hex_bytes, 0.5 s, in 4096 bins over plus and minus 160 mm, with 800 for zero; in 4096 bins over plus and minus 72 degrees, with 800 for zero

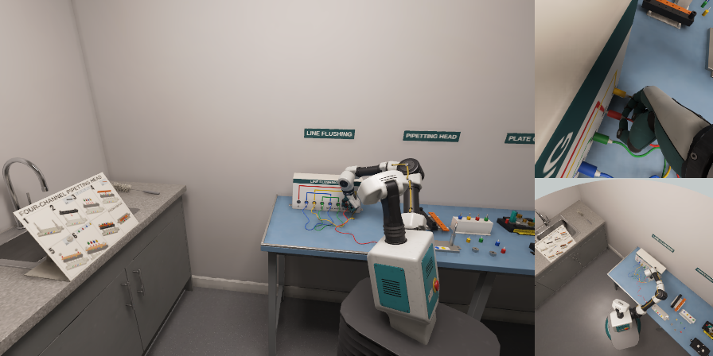R 450 706 1399, -30 88 38, 91 38 -17, 0, tips 17 37 107, 19 54 108, 7 44 67, -10 42 60, -21 40 54. Base. Camera 746, 0 34 94, 100 0 0

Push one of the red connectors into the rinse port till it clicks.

8228018158098E8803FE780581E7EE8087E77FA8018057D47FF8087E17FA80C7E3800800800
